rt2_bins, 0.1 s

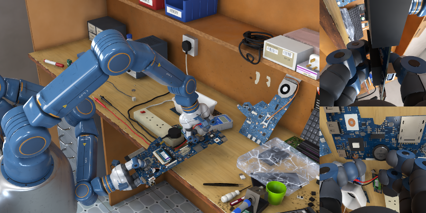R 596 -275 924, 35 -4 -93, -91 22 -35, 20, tips 0 -20 108, 15 26 113, -15 18 109. L 381 -234 838, 86 -39 32, -34 2 94, 7, tips 0 19 115, 17 -12 120, -15 -10 119. Camera -288 -1274 1800, 50 70 -50, 81 -59 -2

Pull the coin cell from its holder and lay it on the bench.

0 128 128 128 128 128 128 245 128 128 128 128 127 127 128 128 128 128 128 128 128 128 128 255 128 128 128 128 128 128 128 128 128
